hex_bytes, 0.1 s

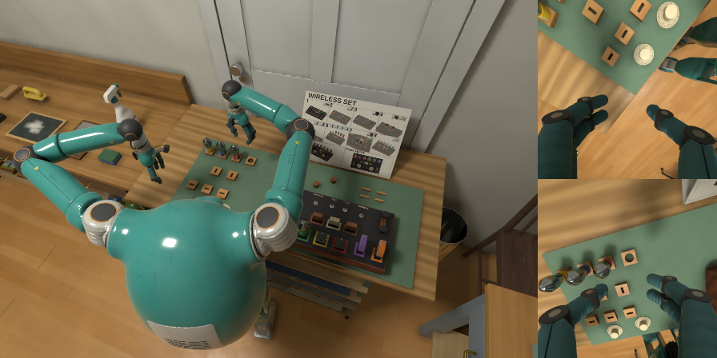R -186 924 852, 0 100 -1, 84 -1 -54, 52, tips 0 -35 145, 12 34 147, -12 34 146. L -493 902 670, 0 100 0, 20 0 -98, 51, tips 0 35 145, 12 -34 147, -12 -34 147. Base. Camera 1118, -7 82 56, 100 8 0

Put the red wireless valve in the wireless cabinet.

7DD73C8877FA80193096A800800800800800800800800800800800800800800800972800800800800800800800800800800800800
